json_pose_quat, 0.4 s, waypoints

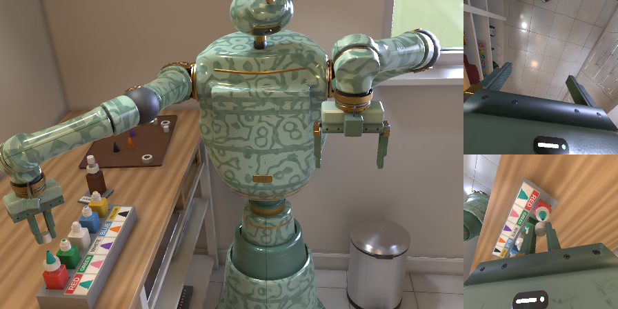R 579 -460 1066, 0 1 -100, 71 -71 0, 20. L 534 207 1240, 0 0 -100, 0 100 0, 110. Base. Camera 1401 111 1746, -86 -14 -49, -12 99 -6
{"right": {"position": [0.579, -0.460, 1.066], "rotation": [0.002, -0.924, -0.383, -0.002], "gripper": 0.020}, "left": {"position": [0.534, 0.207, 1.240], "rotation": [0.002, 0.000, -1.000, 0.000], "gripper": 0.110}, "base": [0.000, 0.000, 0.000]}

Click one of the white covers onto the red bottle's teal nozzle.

{"right": {"position": [0.586, -0.460, 1.050], "rotation": [0.003, -0.924, -0.382, -0.005], "gripper": 0.000}, "left": {"position": [0.534, 0.207, 1.239], "rotation": [0.000, 0.001, -1.000, 0.000]}}
